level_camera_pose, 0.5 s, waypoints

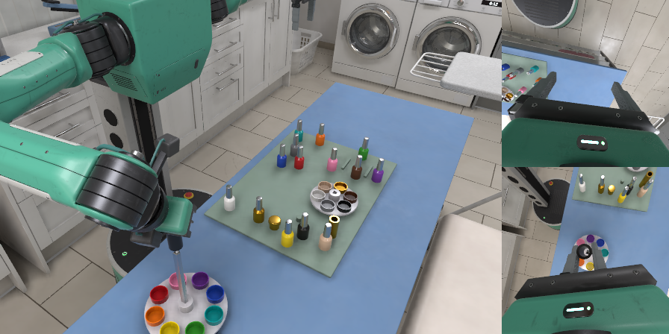R -126 468 442, 11 84 53, 98 0 -20, 24. L 181 411 1345, 1 100 0, 52 0 85, 110. Base. Camera 721, 0 61 79, 100 -1 0
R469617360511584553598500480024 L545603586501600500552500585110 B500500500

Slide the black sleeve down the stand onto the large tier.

R468620361511584554598500481000 L545603586500600500552500586110
